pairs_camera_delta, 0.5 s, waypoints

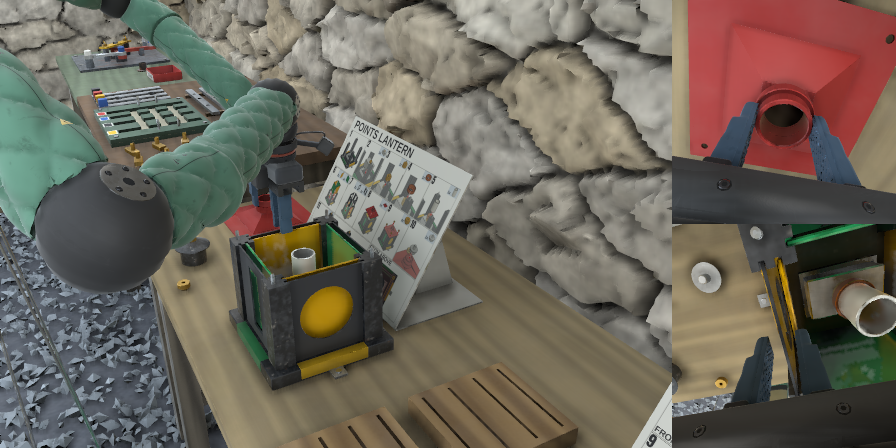R -94 -2 1111, 4 90 43, 44 37 -82, 22. L -168 -63 1536, 4 90 44, 89 -23 39, 47. Camera 660, -4 -90 -43

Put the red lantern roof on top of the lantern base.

R: position x=-10 y=-9 z=-24 rotation rx=-0.2 ry=-3.9 rz=-1.7 | L: position x=+0 y=-30 z=-16 rotation rx=+0.0 ry=+0.0 rz=+0.1 grip=-10
